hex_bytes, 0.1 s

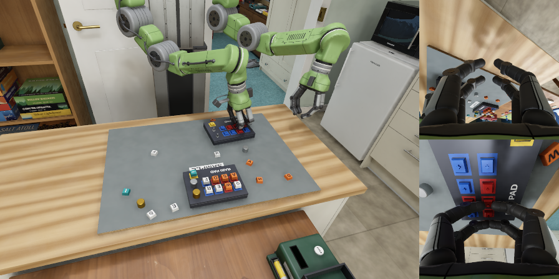R 140 508 730, 22 97 6, -34 2 94, 9, tips 19 -13 131, 18 11 131, -18 6 131, -18 -6 130. L 353 451 733, -17 97 -17, 70 0 -71, 14, tips 19 15 147, 18 -15 146, -18 -15 146, -18 15 147. Base. Camera 546, 3 63 78, 100 -4 0

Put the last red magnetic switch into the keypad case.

800800800800800800F068007DA8137FA83981A80083381A8007C681A800800800800800800E29800800800800800800800800800800800800800800800
